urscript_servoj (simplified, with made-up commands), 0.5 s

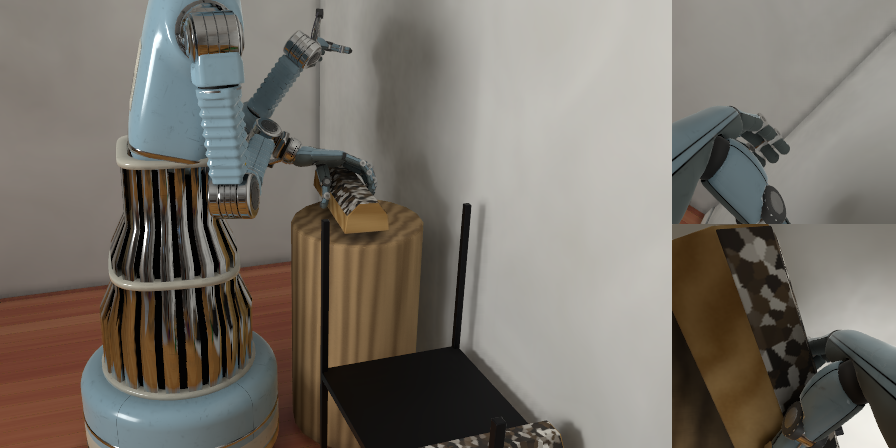R joints 17 6 -63 108 122 92 -140, 420 19 617, 19 -50 -85, 98 13 15, 103, tips 17 25 126, 25 145 127, 7 144 128, -11 138 123, -28 139 106. L joints 21 12 -7 142 -66 -103 123, 463 367 905, 94 28 -19, 31 -94 11, 108, tips 16 -23 126, 25 -155 127, 7 -155 127, -11 -156 122, -28 -156 103. Torso joints 230. Camera -33 -1664 1254, 23 90 -38, 97 -24 1
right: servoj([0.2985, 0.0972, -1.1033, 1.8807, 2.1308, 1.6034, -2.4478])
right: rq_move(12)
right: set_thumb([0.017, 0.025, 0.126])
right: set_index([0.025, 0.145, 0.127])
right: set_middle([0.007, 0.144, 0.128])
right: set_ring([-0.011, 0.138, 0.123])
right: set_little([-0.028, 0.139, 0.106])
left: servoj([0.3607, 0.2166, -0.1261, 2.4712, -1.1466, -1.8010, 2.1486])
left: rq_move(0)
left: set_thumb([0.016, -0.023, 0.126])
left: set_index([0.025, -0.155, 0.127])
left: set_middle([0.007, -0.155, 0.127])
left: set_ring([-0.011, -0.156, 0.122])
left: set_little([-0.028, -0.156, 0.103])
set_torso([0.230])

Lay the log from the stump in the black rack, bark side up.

right: servoj([0.2634, 0.2600, -1.1121, 2.0308, 2.1631, 1.5192, -2.4620])
right: rq_move(48)
right: set_thumb([0.015, 0.041, 0.129])
right: set_index([0.024, 0.130, 0.129])
right: set_middle([0.006, 0.134, 0.128])
right: set_ring([-0.011, 0.135, 0.123])
left: servoj([0.3594, 0.2165, -0.1270, 2.4717, -1.1472, -1.8009, 2.1493])
